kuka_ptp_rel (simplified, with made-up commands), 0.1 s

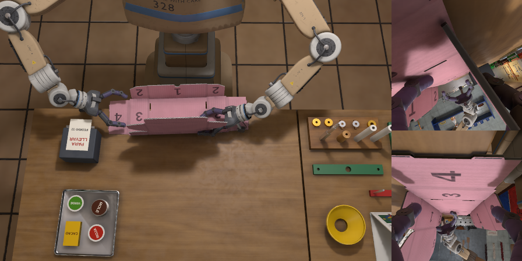R joints 87 59 -115 94 -27 37 -46, 380 -223 843, -1 80 -60, -100 -1 0, 95, tips 0 -56 146, 0 55 146. L joints 74 41 -108 91 -9 21 -57, 427 70 830, 12 -87 -48, 91 -9 39, 62, tips 0 39 146, 0 -40 147. Torso joints 456. Base. Camera 859 47 2103, -31 0 -95, -1 100 0

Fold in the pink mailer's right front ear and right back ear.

R: GRIP(126.1)
R: SET_thumb({thumb_x 0.0, thumb_y -10.7, thumb_z -3.0})
R: SET_index({index_x 0.0, index_y 12.1, index_z -3.4})
L: GRIP(75.0)
